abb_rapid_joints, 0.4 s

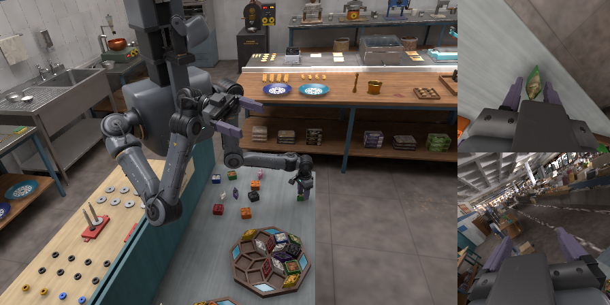R joints 55 1 -34 130 -2 -95 45, 502 -1 776, 95 30 -8, 27 -93 -26, 94. L joints -4 -5 55 91 -8 -85 28, 246 532 32, 0 0 -100, 97 -25 0, 45. Torso joints 603. Base. Camera 1066 -426 1143, -71 44 -55, 57 81 -8
T_ROB_R: MoveAbsJ [55.5,1.2,-34.1,130.0,-1.5,-95.2,45.0], vmax, fine, tool0;
T_ROB_R: g_MoveTo 94.0;
T_ROB_L: MoveAbsJ [-3.8,-4.6,55.4,90.6,-7.5,-84.6,27.6], vmax, fine, tool0;
T_ROB_L: g_MoveTo 45.3;
Set_torso [602.9];
Set_base [0.0,0.0,0.0];

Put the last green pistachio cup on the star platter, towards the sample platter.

T_ROB_L: MoveAbsJ [-3.8,-4.5,55.3,90.3,-7.5,-84.4,27.6], vmax, fine, tool0;
T_ROB_L: g_MoveTo 26.3;
Set_base [0.0,-0.1,0.0];
